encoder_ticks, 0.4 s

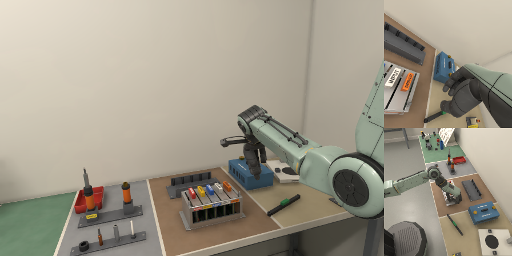R joints 3 6 96 -27 -73 26, 596 -116 955, -9 -19 -98, 85 -52 2, 22, tips 19 35 148, 31 77 150, 8 77 150, -13 48 80. Torso joints 832. Base. Camera -46 387 1340, 90 -36 -26, -39 -92 -5
2086,2117,3140,1738,1220,2340,22,19,35,148,31,77,150,8,77,150,-13,48,80,832,0,0,2048

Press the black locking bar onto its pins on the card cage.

2203,2052,3194,1913,1384,1963,23,19,35,148,31,77,150,8,77,150,-13,49,79,832,0,0,2048
